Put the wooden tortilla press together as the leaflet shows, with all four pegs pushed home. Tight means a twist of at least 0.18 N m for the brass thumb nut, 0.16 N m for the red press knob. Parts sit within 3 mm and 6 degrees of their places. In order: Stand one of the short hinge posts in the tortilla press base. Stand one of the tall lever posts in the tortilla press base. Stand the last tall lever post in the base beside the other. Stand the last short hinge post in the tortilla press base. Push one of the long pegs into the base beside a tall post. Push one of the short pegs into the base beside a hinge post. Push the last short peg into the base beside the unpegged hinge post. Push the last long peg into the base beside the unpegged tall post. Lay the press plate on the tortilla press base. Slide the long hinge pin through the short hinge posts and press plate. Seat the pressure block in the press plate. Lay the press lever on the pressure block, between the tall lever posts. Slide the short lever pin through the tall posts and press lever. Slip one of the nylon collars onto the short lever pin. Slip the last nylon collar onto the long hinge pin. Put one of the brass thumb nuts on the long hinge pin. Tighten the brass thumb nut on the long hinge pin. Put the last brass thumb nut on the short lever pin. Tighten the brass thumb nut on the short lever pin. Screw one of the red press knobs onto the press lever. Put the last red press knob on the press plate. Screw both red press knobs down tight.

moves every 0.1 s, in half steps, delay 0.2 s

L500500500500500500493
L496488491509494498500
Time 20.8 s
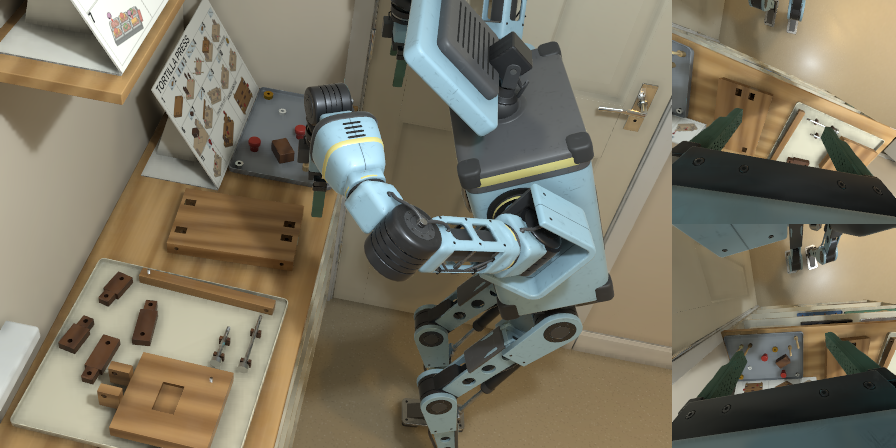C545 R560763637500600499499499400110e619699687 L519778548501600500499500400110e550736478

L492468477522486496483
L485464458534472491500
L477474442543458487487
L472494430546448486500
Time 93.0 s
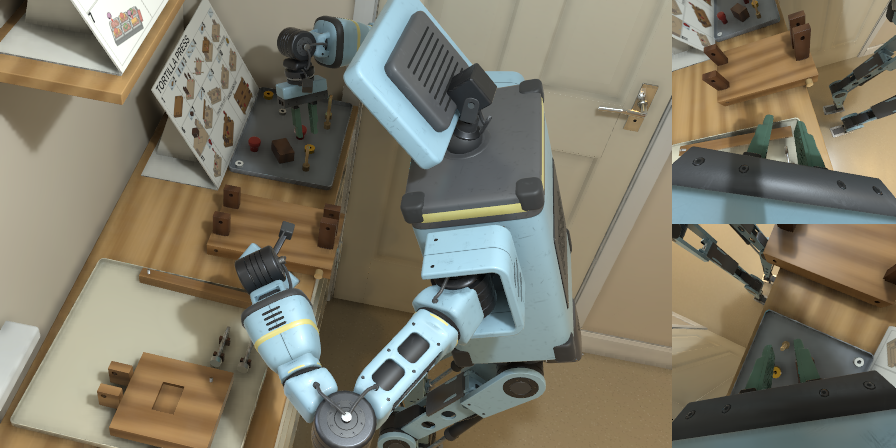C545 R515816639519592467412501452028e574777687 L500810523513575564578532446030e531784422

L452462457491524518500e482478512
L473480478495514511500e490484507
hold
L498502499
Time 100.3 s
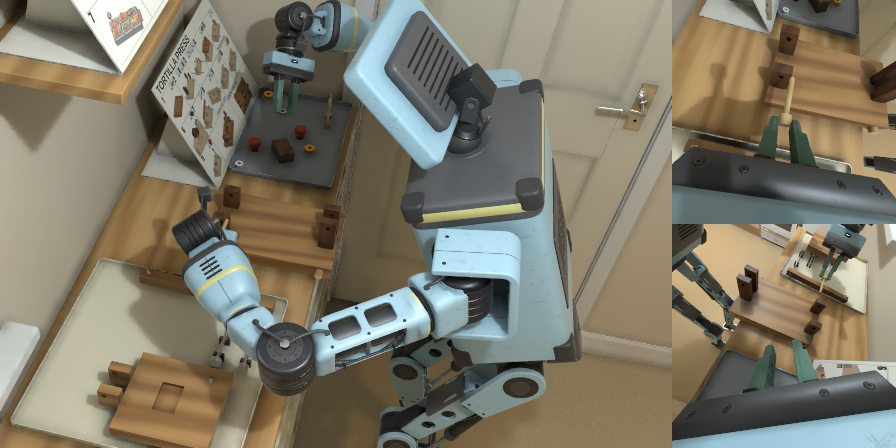C545 R500794631497571429415461465024e572779686 L469823549511580559598500482016e507782453

R497508524518478509500 L497536497
R499502510 L500514500
R499500502502498501500 L500502500499500502500
hold
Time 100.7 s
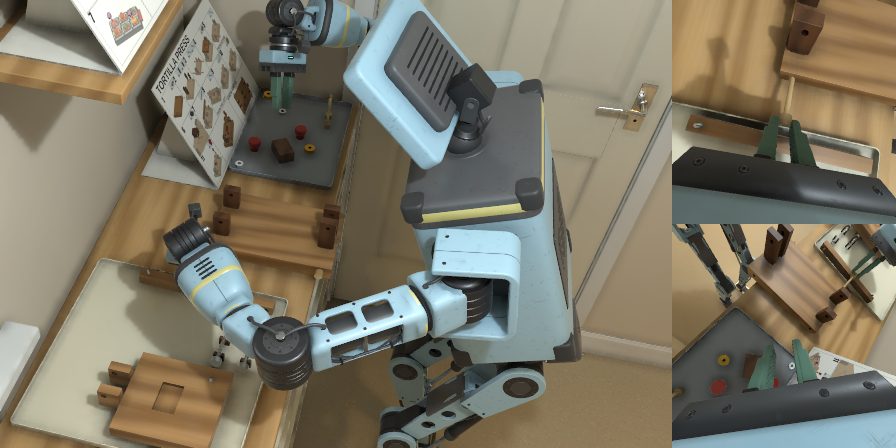C545 R498797639503583445432461438024e567778684 L465834544509587548598499482016e506784456

hold
hold
L501506502
L501510502
L501512502
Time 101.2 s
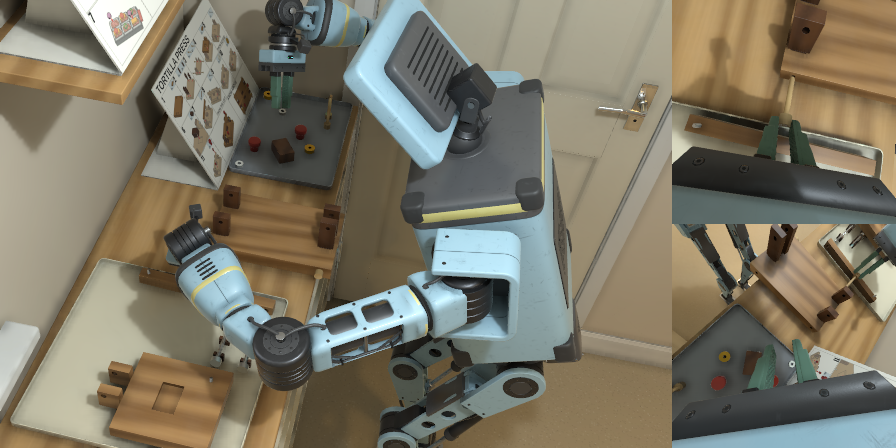C545 R498797639503584445433462437024e567777684 L465835544509587548598500482016e506784456

L501512502
L501512502
L501510502
L500506506502498499500
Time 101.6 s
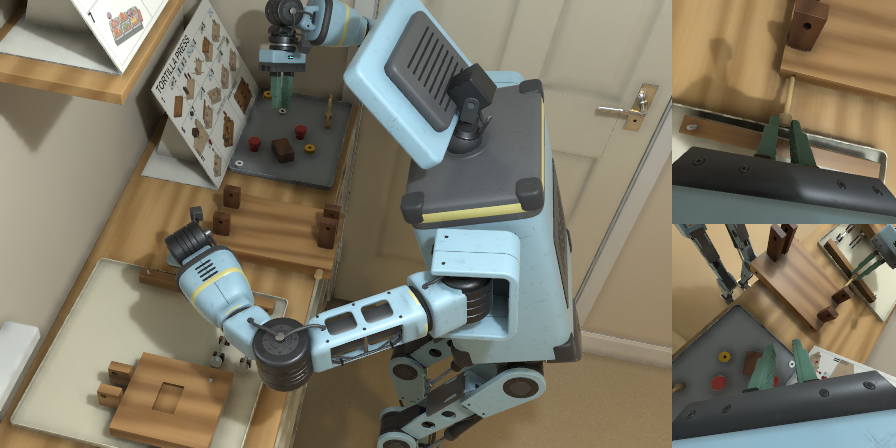C545 R498797639503584445433462437024e567777684 L465837544509587548598500482016e507785456

L502504509504498499500
L502504509506500500500
L502504509506500500500
L502504509506500500500
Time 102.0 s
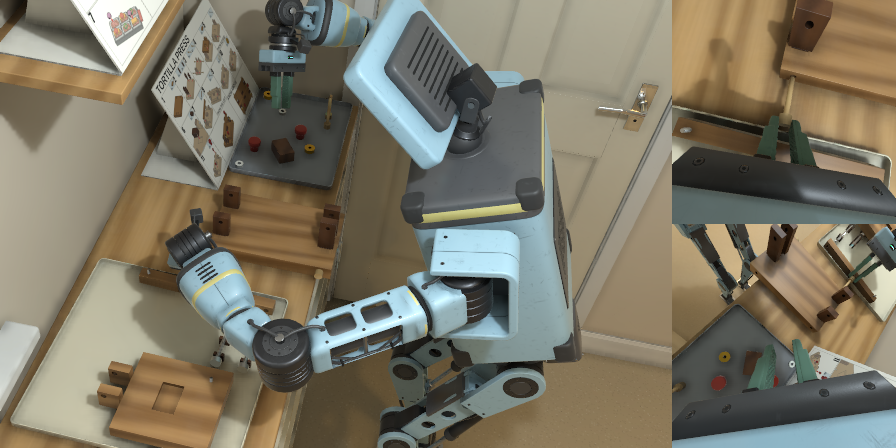C545 R498797639503584445433462437024e567777684 L465839546509586549599500483016e507786456

L501504511504500499500
L501504511504500499500
L502504507504500499500
L501502502
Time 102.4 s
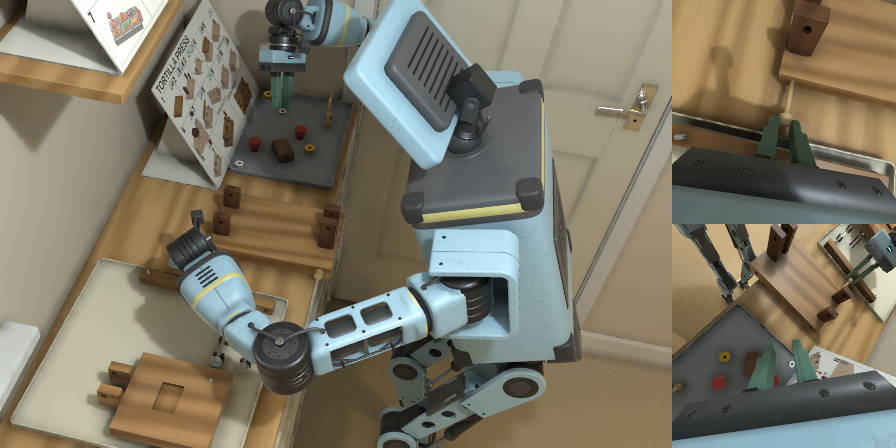C545 R498797639503584445433462437024e567777684 L466840548509584553598500483016e507788457

hold
hold
L500508508511502497500
L501514517522502496500
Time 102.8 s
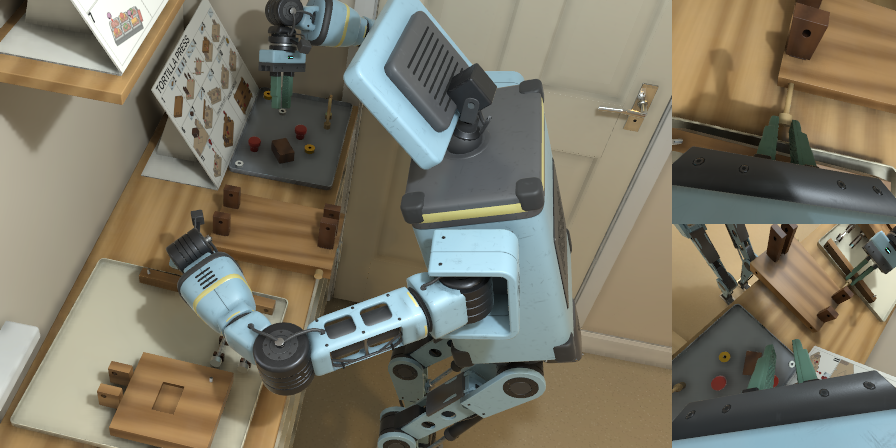C545 R498797639503584445433462437024e567777684 L466840549509583555598500483016e507789457

L504514522519500497500
L503508526513500499500
L506502531
L506500531
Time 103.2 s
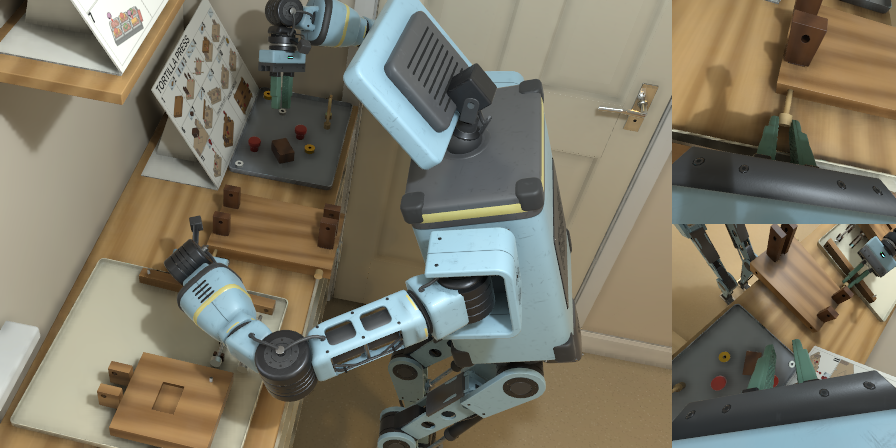C545 R498797639503584445433462437024e567777684 L466842552512575565598500482016e508793457

L506500529
L504500524
L503500519
L502502513
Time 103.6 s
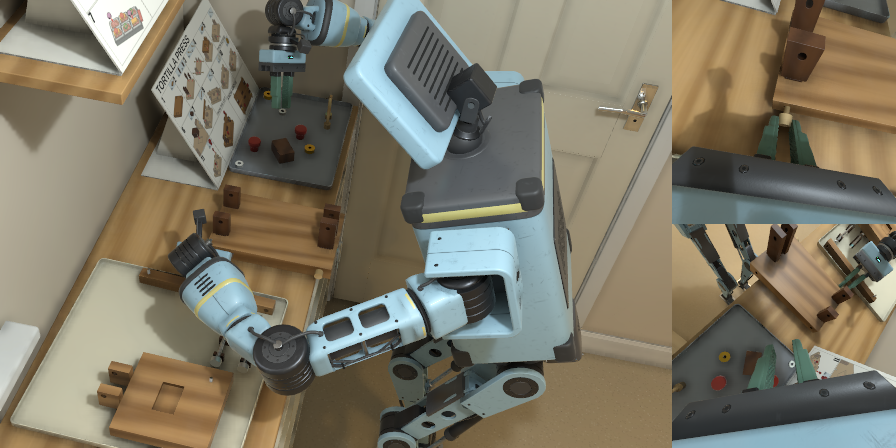C545 R498797639503584445433462437024e567777684 L468842559512574566598501482016e508795460

L502502507e496494505
hold
hold
hold
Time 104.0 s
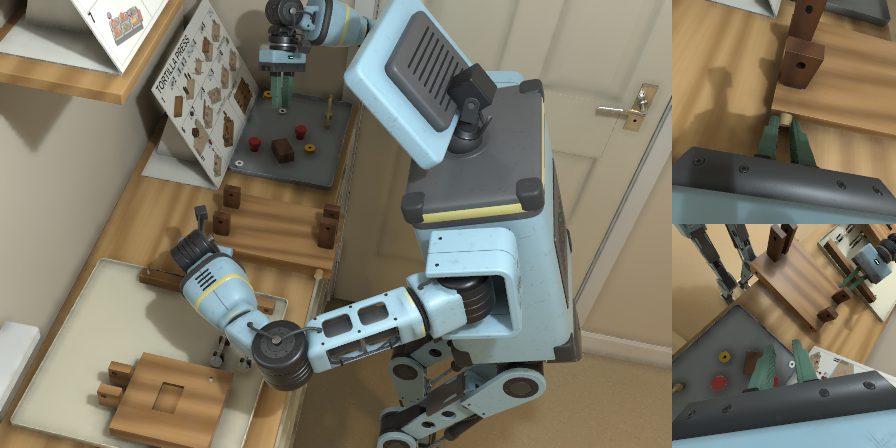C545 R498797639503584445433462437024e567777684 L468842561512575566598501482016e507794462

L500500500
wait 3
L499500502500500500505
hold
L500500500500500500514
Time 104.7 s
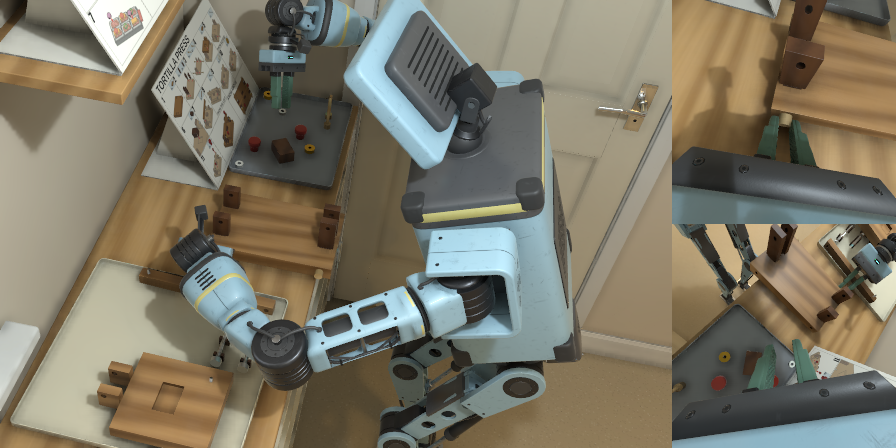C545 R498797639503584445433462437024e567777684 L468842561512575566598501482016e507794462

L500498500
L499484496
L499454483
L496434476
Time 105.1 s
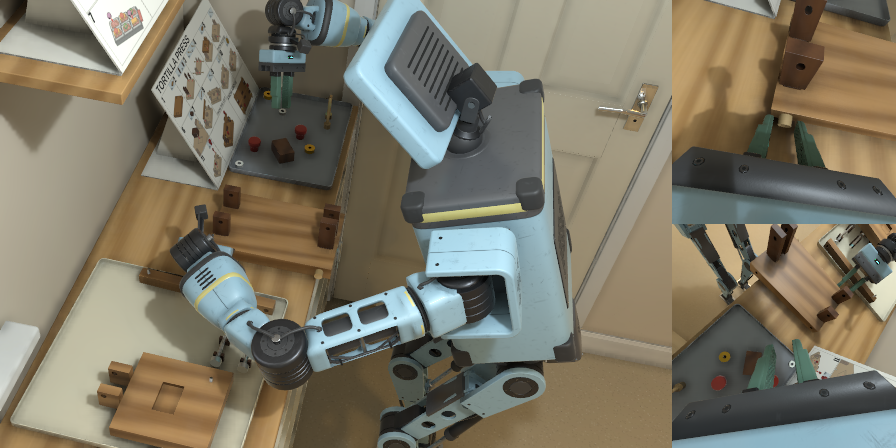C545 R498797639503584445433462437024e567777684 L468842561512575565598500482030e507794462

L495434480
L498452487501500498500
L500476494
hold
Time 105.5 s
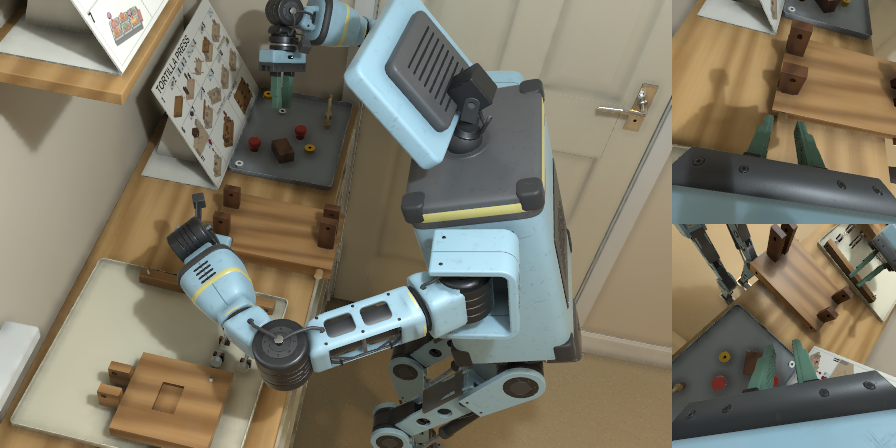C545 R498797639503584445433462437024e567777684 L467829556511575566598501482030e506788458

hold
hold
B500504500
B499511500
B498519500
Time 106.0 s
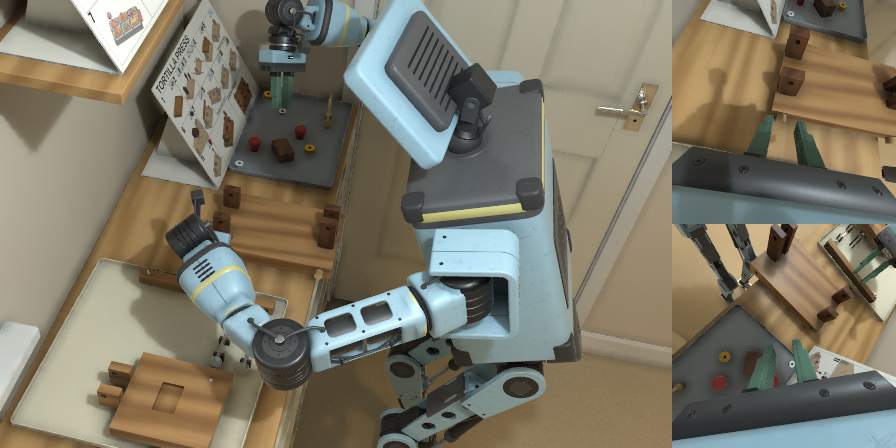C545 R498797639503584445433462437024e567777684 L467827556512574566598500482030e506787458

B498525500
B498528500
B497527500
L499500502 B498522500
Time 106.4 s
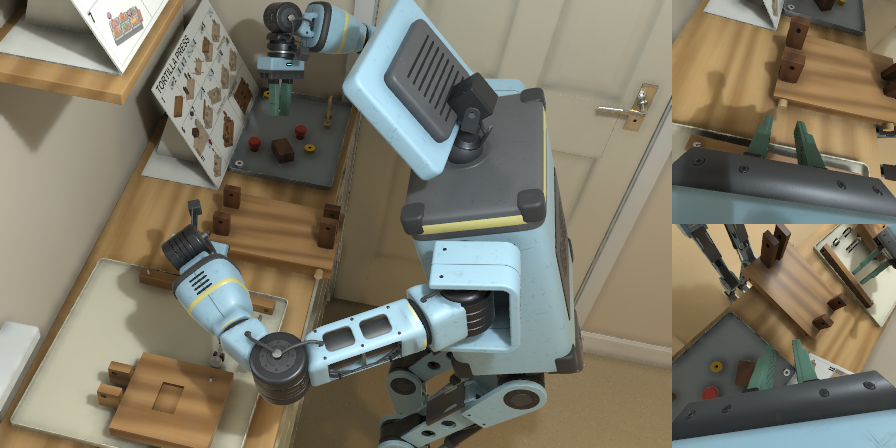C545 R497797630503584445433462437024e566777676 L466827547512574566598500482030e506787450

B499515500
hold
hold
hold
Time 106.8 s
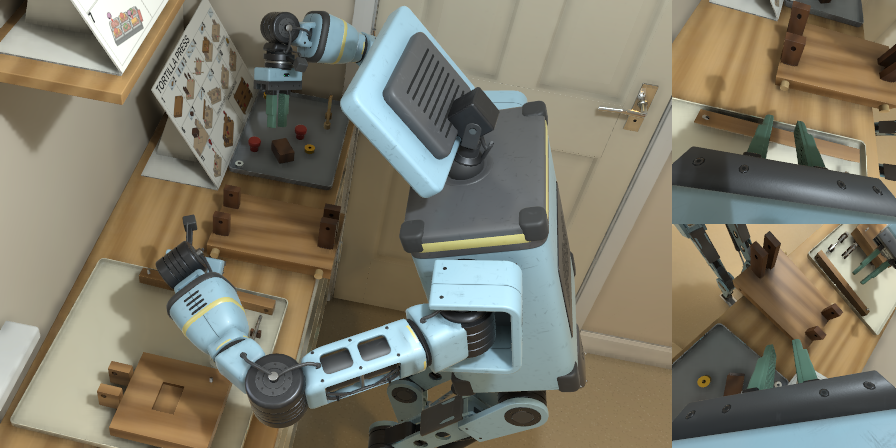C545 R496797621503584446433462437024e565777666 L465827538512574566598500482030e505787440

hold
hold
hold
hold
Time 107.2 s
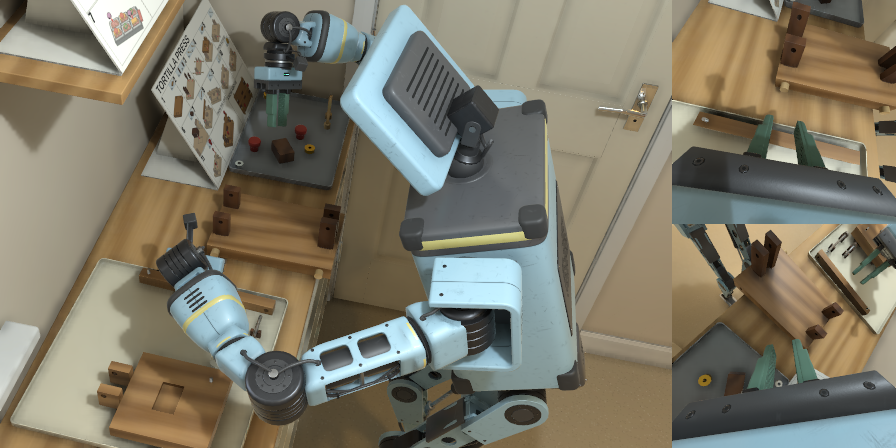C545 R497797622503584445433462437024e565777667 L465827539512574566598500482030e505787441

hold
R511506526506502500500
R525512553513504498500
R536518577518506497500
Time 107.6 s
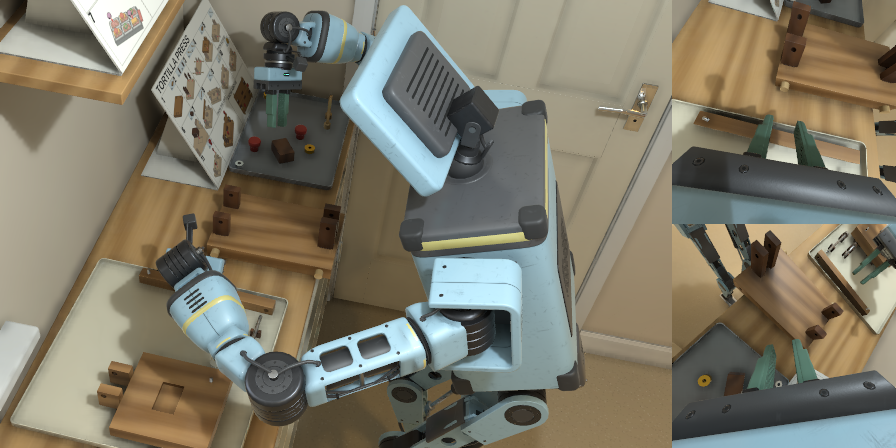C545 R497797622503584446433462437024e565777666 L465827539512574566598500482030e505787441

R542522593519508497503
R546524600521508498500
R546524600523508498500
R545522598523508498500
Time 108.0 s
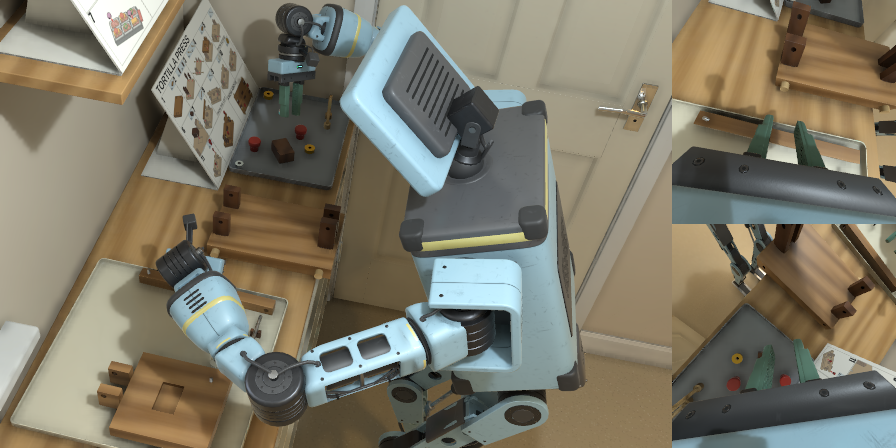C545 R505801640502591458428472436027e575776671 L465827539512574566598500482030e505787440

R545522598523508498500
R545522598523508498500
R545522598523510498500
R545522598523510498500
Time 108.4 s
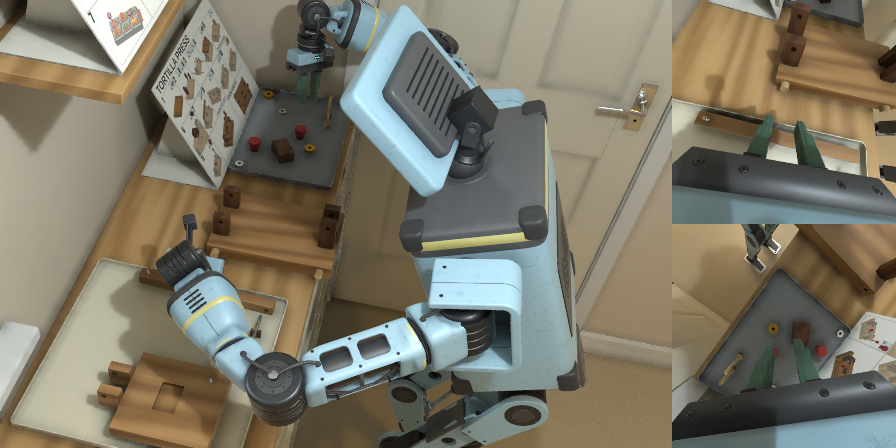C545 R514806660501596472425483436027e587774674 L465827539512574566598500482030e505787440

R545522598523508500503
R540526593521508500500
R537530581518508501500
R526532555514506502500
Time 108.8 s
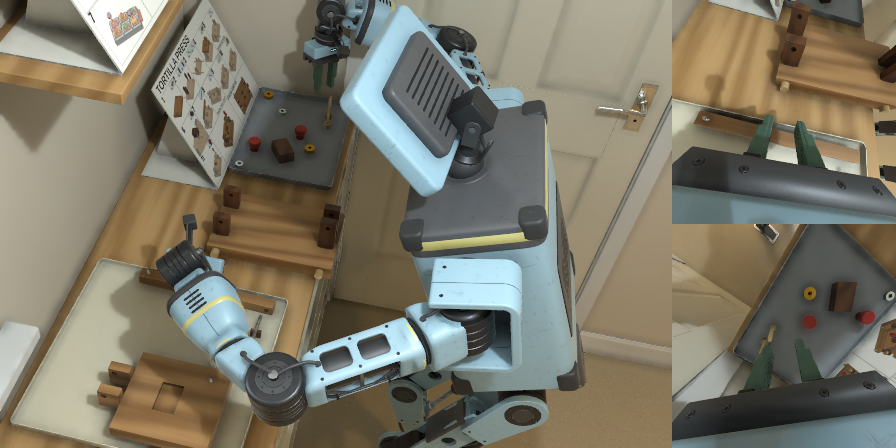C545 R524811682501599489420494440031e598773676 L465827539512574566598500482030e505787440

R514530531508502500500
R505520512504500499500
R501508504
hold
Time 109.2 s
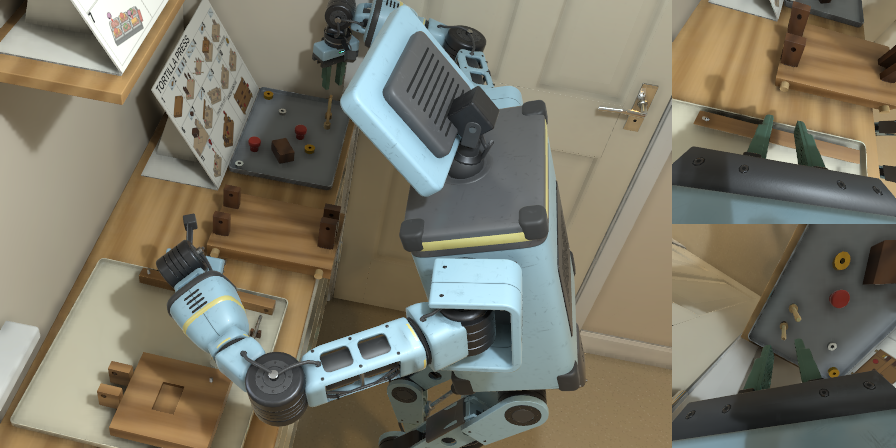C545 R530818695500600499418500443030e604772676 L465827539512574566598500482030e505787440

hold
R499520498
R499540496
R501550496499500502500
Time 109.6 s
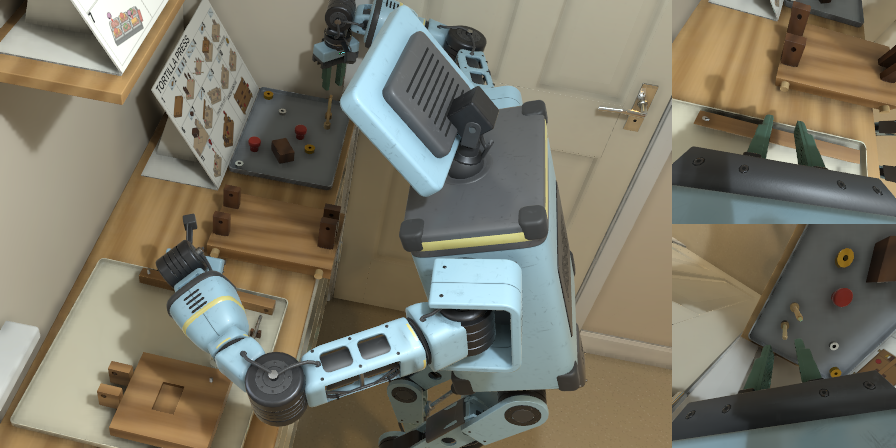C545 R530819695500600500418500443030e604772676 L465827539512574566598500482030e505787440

R501546498499500502487
R501530498
R500512500500500500477
hold
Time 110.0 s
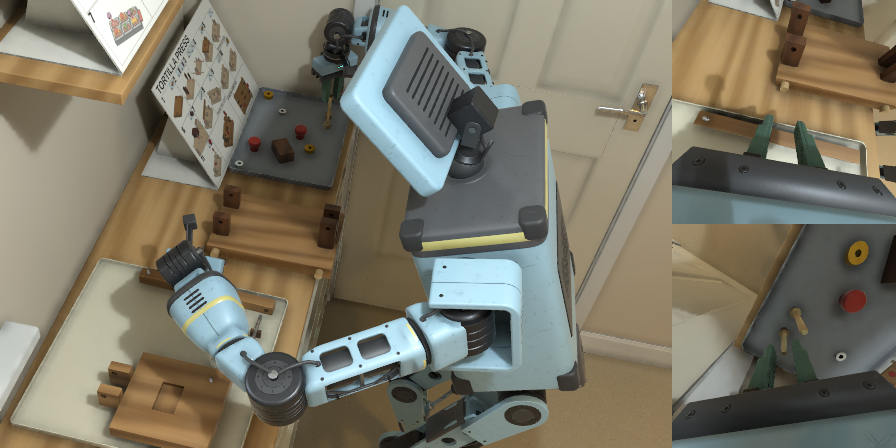C545 R530829694500600500418500443018e605773676 L465827539512574566598500482030e505787440

R500502500
hold
hold
R498476499 L523482513506492500500
R499448498 L547460526512482501497
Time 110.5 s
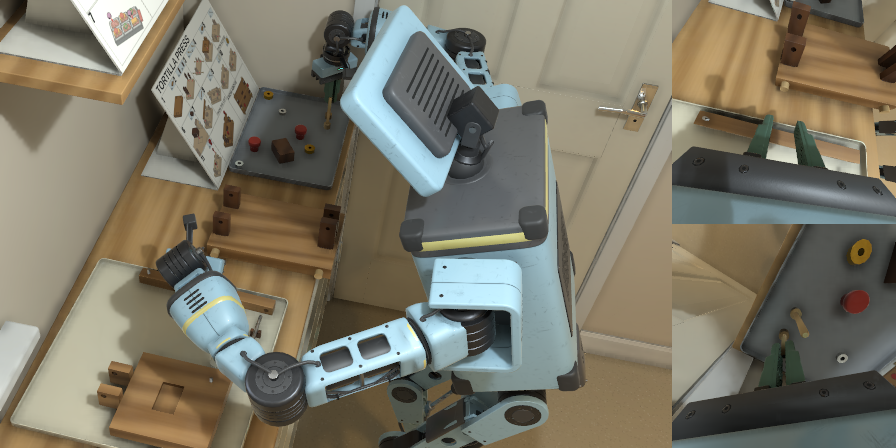C545 R530830694499600500418499443006e605773676 L465827539512574566598500482030e505787440

R498420485 L567442534518474503500
R494406471 L582432542523470500500
R485400452498502499500e477488502 L587426545527470499500
R479406434498506499500 L585428545527472499500e508510488
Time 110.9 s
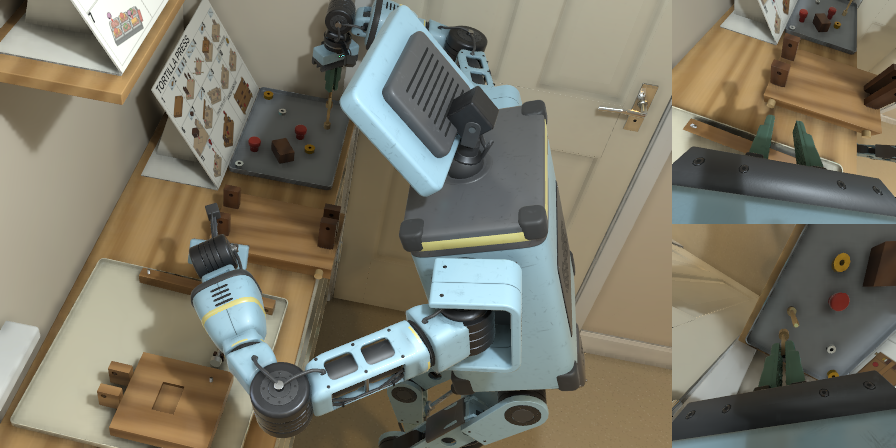C545 R530817692499600500418499443006e605772676 L477817545500567574600502497027e507785434

R476422416496516499500 L573438537523476498500e503526503
R472442403493528496500 L554452528519482499500
R467464391489542495500 L529470516513490499500
R466486384485552494500 L509492505
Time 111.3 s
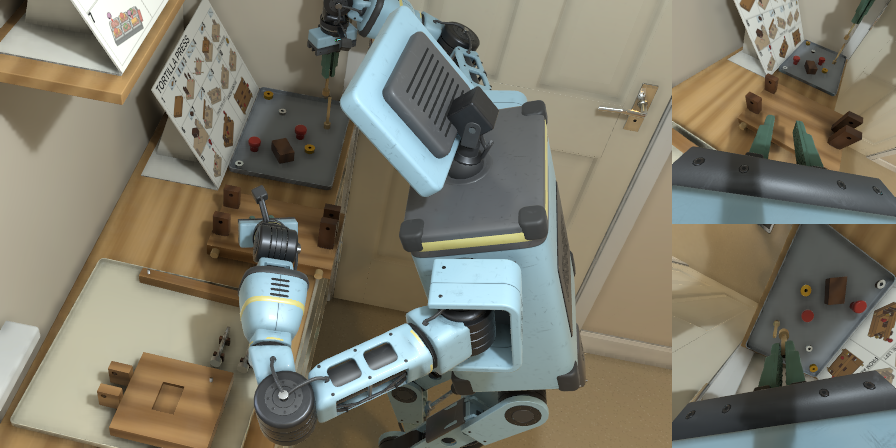C545 R526800679499600498415499448006e599770676 L492804553486554583599501516027e508786431

R467496382485556494500
R467498381486558492500e446502487
R468500379485558487500e444490486
R465500380485558487500e444490484
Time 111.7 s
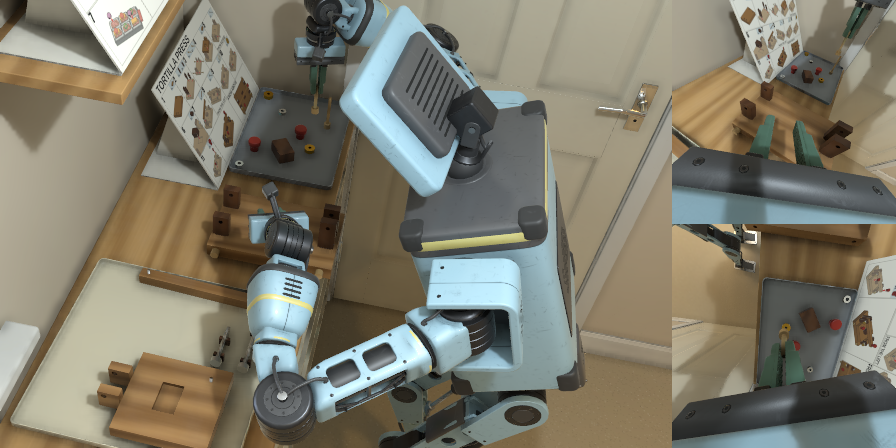C545 R518794651502599488401501488006e586771674 L496800555483549585598500520027e508788432

R465502380485558485500e438500478
R465496380485558485500
R467502381487558482500
R467500381487558480500
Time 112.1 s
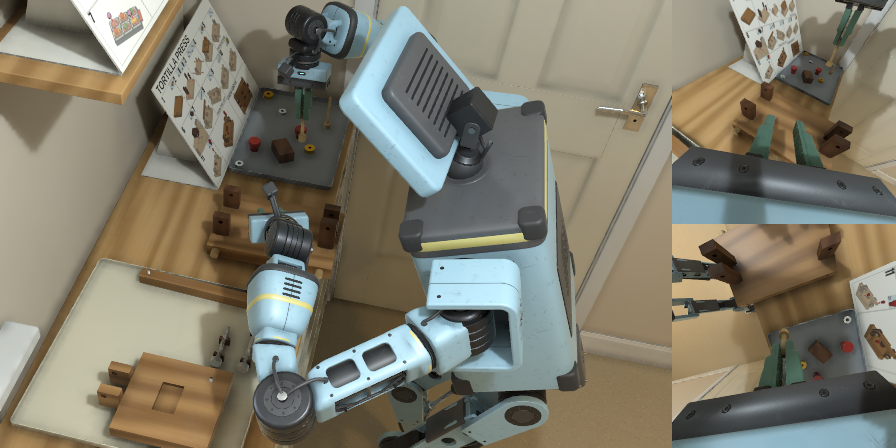C545 R510794624505597476406512531006e573770670 L496799555483549585598500520027e508788432

R465498380487556480500
R465498380488556478500e437496457 L500500500
R467500381488556476500
R467500382491554474500
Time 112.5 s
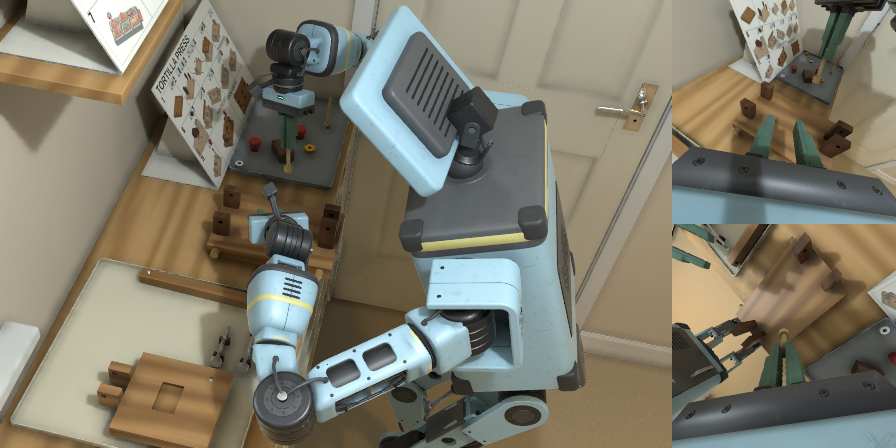C545 R503794597508593464430530565006e557771662 L496800555483550585598500520027e508788432

R468502387491552474500
R471508396490546476500
R480520426492532483500
R487528459496520491500
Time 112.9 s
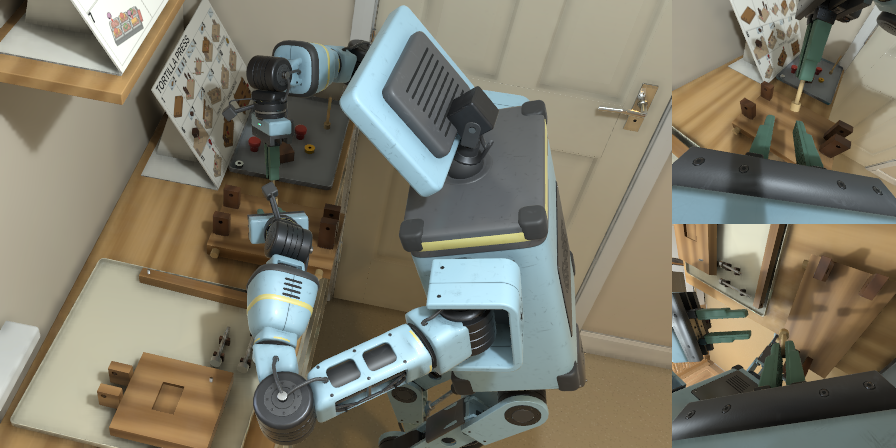C545 R496794572510588454468546583006e543770650 L496800555483550585598500520027e508788432

R494520484497510495500
hold
hold
hold
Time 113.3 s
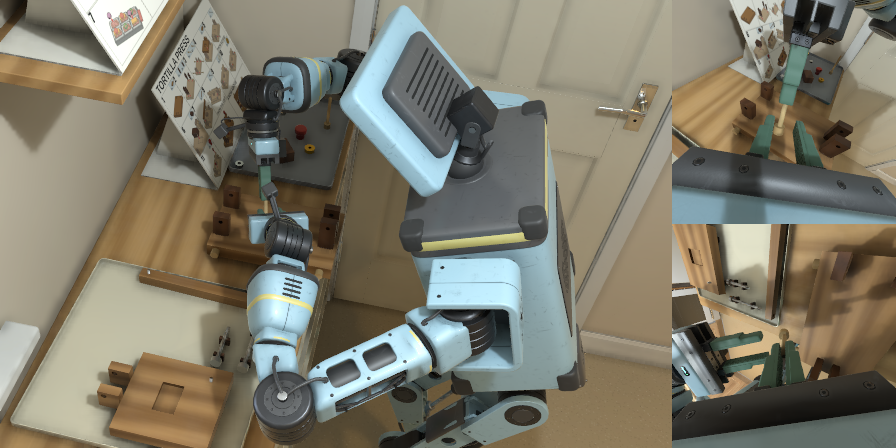C545 R493798563510586450483551584006e538773644 L496800555483550585598500520027e508788432

hold
hold
hold
R499498502
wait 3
L496508513498500499500
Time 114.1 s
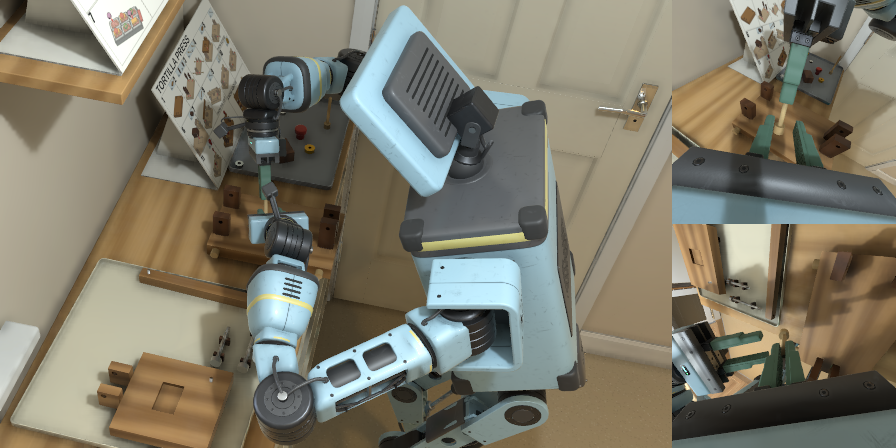C545 R493798564510586450482551584006e538773644 L496800555483550585598500520027e508788432

L492514529
L490520537
L490520537499500502490
L493512523
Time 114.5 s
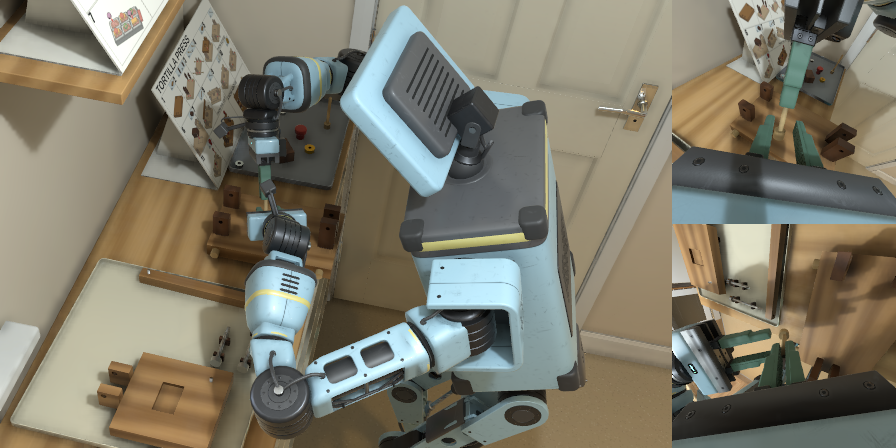C545 R493798563510586451482551584006e538773644 L495801558483550585598500520027e507789436

L498504508500498500478
L499502502
L501502502500500500500
L499502504
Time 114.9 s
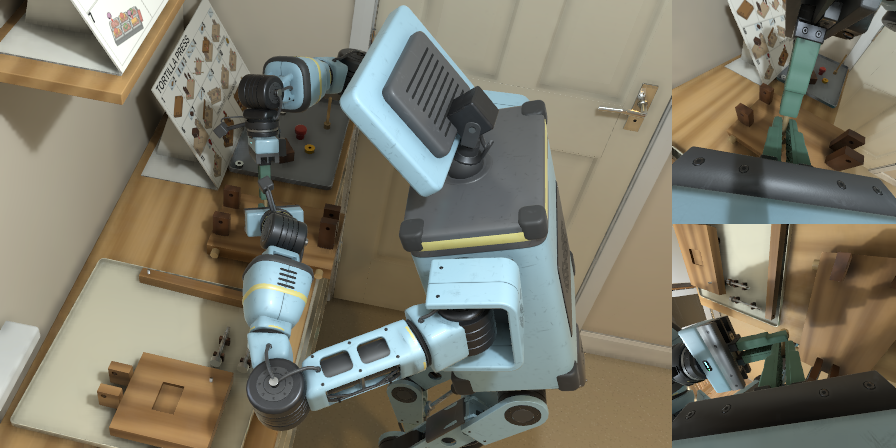C545 R493798564510586451482551584006e538773644 L494804563482550584598500521007e506791441

hold
hold
hold
R501500498500500500510
R501500498500500500506
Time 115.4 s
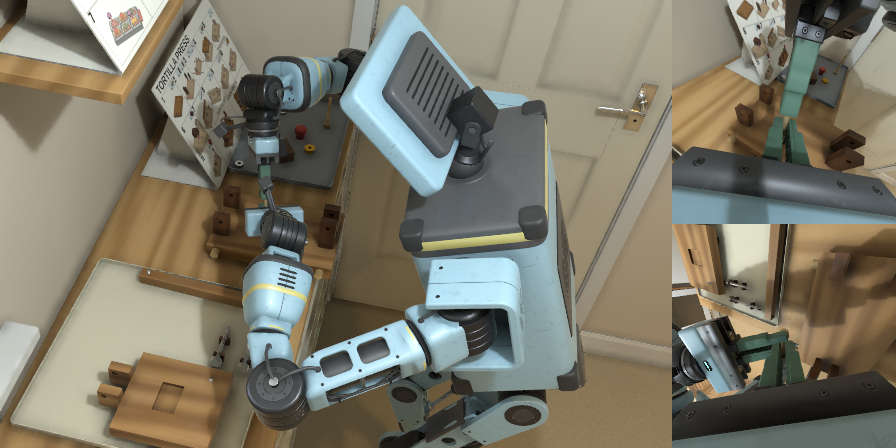C545 R493798564510586451483550585006e538773644 L494805563482550585598500520006e506791441

hold
hold
R499492504500500500512
R497480510
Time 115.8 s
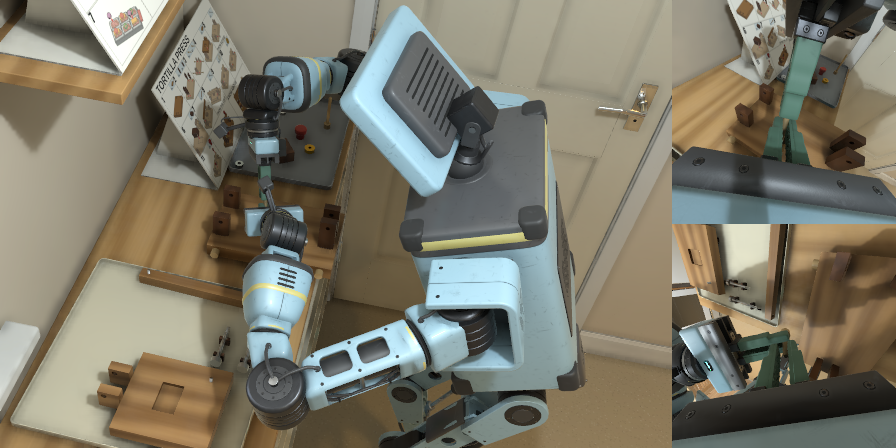C545 R493798564510586451482550585012e538773644 L494805564482551584598500520006e506791441

R508478517491508508508 L500500500501494490500
R526486520478520521500 L502500501505486474500
R541500518467528530504 L504500501510476459500e505518504
R549514512462532533500 L502502501512466443500
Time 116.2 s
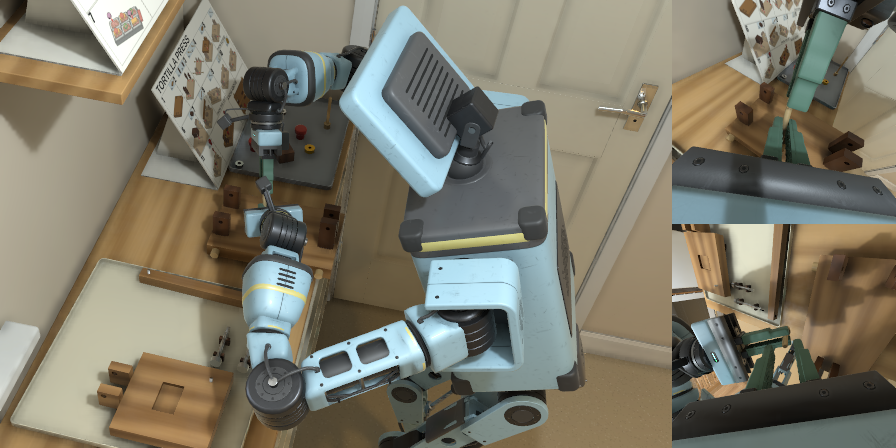C545 R494795566504584446484553583027e540772647 L494805563482551584597494524006e506792441

R548520505464530531503 L500500500514460435500
R541516503470526527500 L500502500514460435500
R527508501479516517500e568510532 L502502501514460435500e507530510
R511504499490506507500 L502502501515460433500
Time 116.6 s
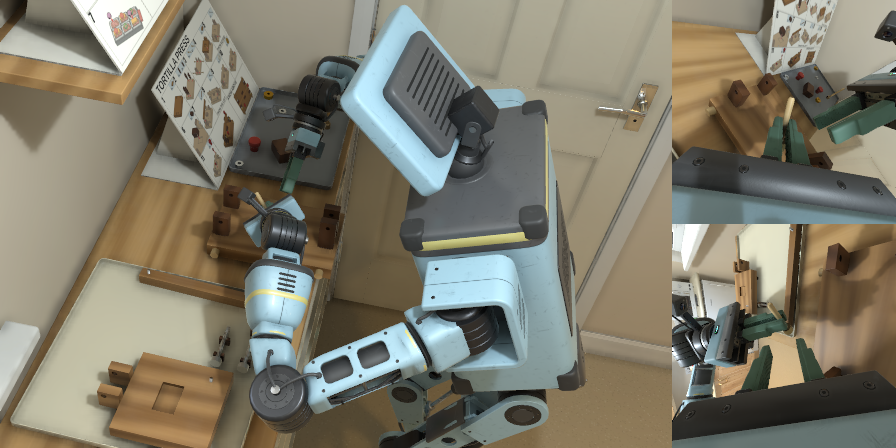C545 R505798569471565430487570570034e563781665 L494805563483551585576452544006e507798443

L500502500515460433500
L498500499514460435500
L500500500513464441500
L502500501510472451500e507520510
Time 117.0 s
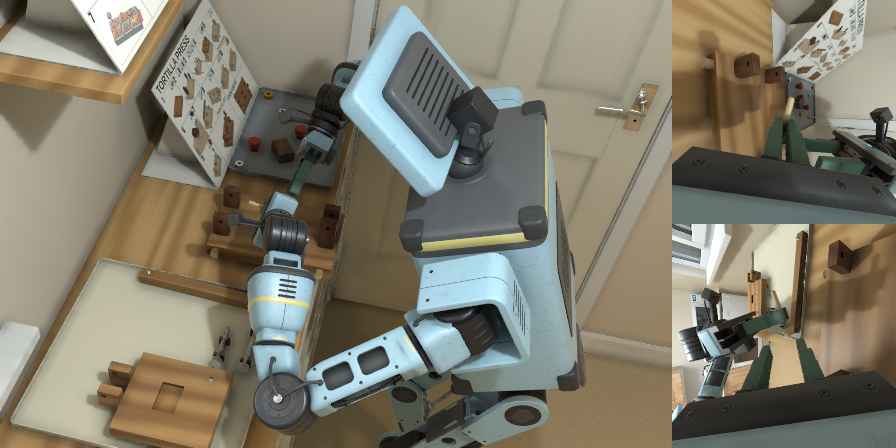C545 R507798568464558427486574566034e572782669 L494805563483550585527420553006e510805445

L502500501507480467500
hold
L500502500
L500500500500500500500
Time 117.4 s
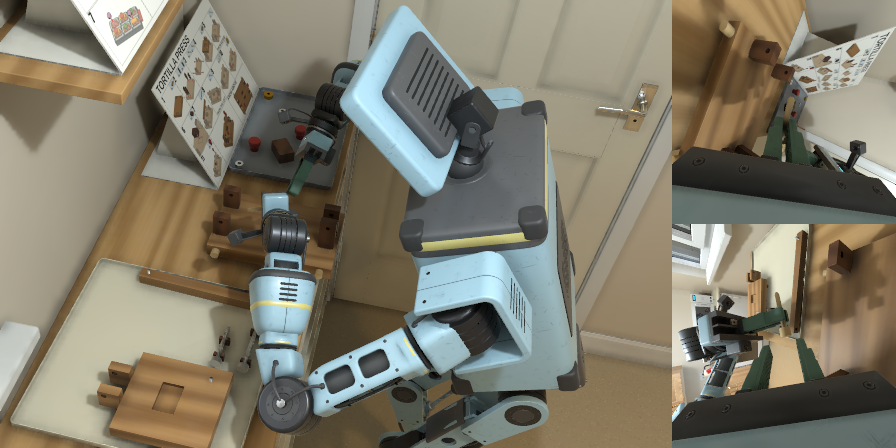C545 R507798568464558427486574566034e572782669 L495805563482550585490414549006e511810448

hold
L500500500
R497506497
R491516489500498500500
R485524479
R483526472500498500500
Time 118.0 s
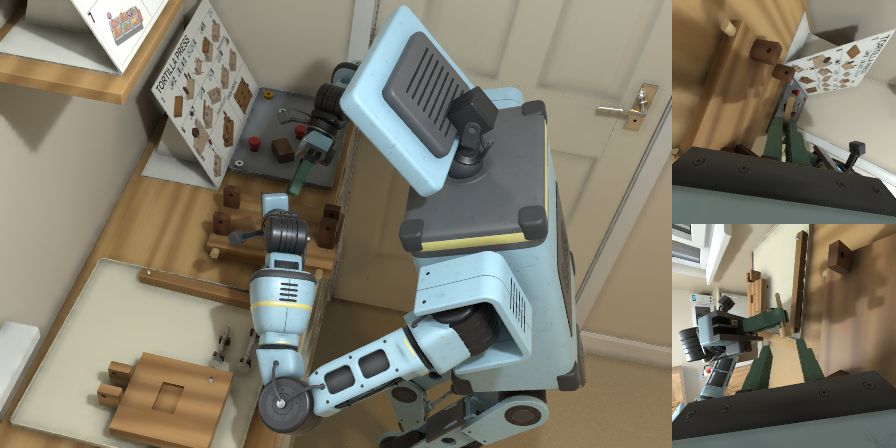C545 R507799568464558427486574566034e572783669 L495805563482550585490414549006e512811448

R486520477500498500493
R495510488
R499504496499500502472
R499502498
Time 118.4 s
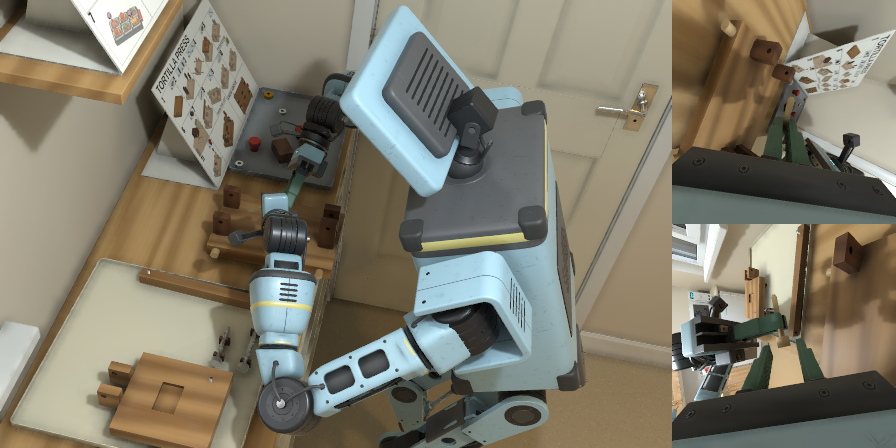C545 R503804563465558426485574565028e566786665 L494805563482550585490414549006e512811448

R499502498
hold
hold
L501500502500500500510
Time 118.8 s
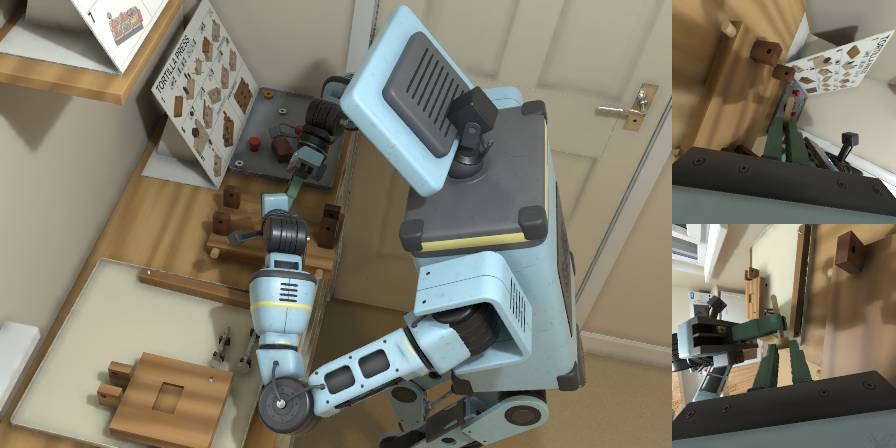C545 R503804563465557426485574565016e566787665 L494805563482550585490414549006e512811448

L501500502500500500505
hold
hold
L501498498500500500513
L501494488
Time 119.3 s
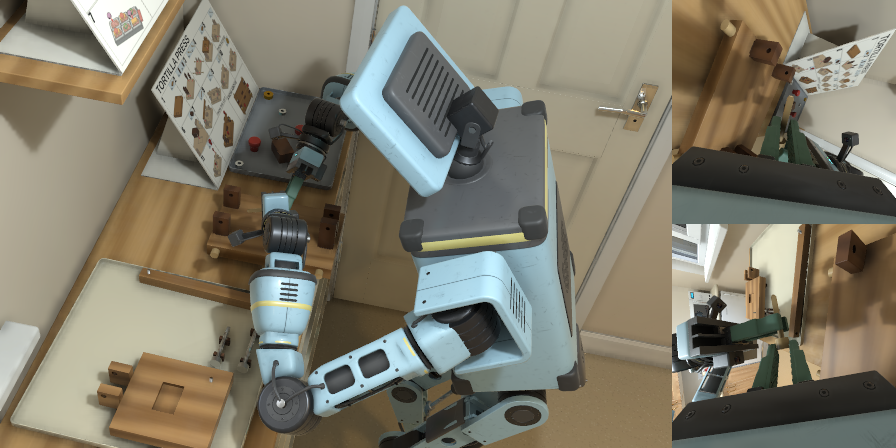C545 R503805562465557426485574565017e566787665 L495805564482550585490414549011e512811448

L503486474
L505478447
R499498504 L505472423
R490488526504496501500 L500476404498502499500e526466410
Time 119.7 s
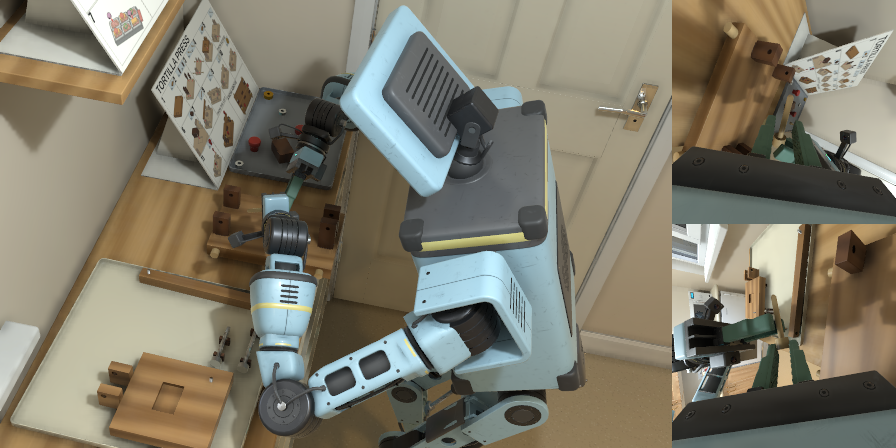C545 R503805563465557426485574565017e566787665 L495804561482550584490414549024e512810445

R481478553511490505500 L494484396494506498500e534458404
R469480579523478515500 L486492394485512500500
R462488597533466524500 L482500393477518500500
R463496600536458527500 L479502392471524498500
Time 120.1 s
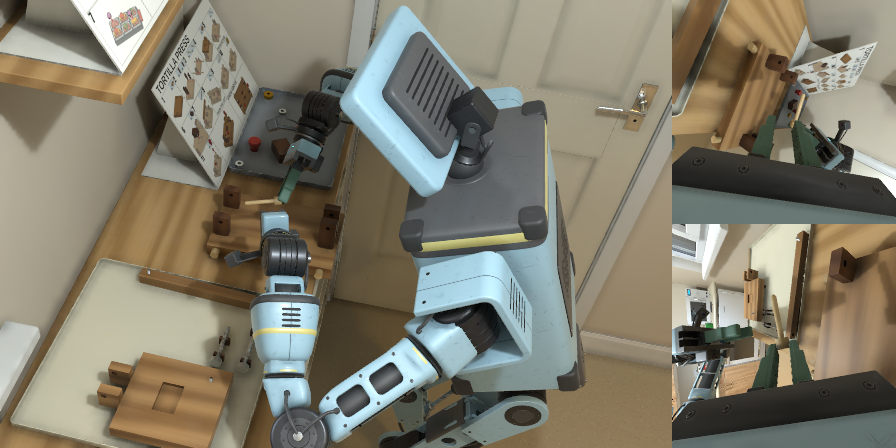C545 R501803567466559427483573566017e568784666 L495799544483551584490414551024e517803427

R467500595538454527500 L477504390469528500500
R468504591539452525500 L478506388469528500500
R468504591537450523500 L479504390470528498500
R468506591536448521500 L483502406474526497500
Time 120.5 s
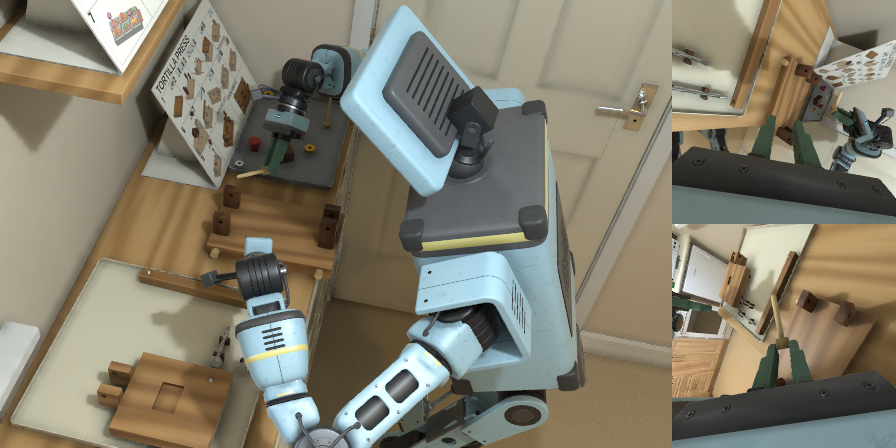C545 R493801590474572435448546572017e569781668 L490799517496568573501427568024e523793413

R468508591534446520500 L485502429480520496500
R468516591532444518500 L492504462
R469528589531444515500 L498502487496504499500
R475552572526452511500
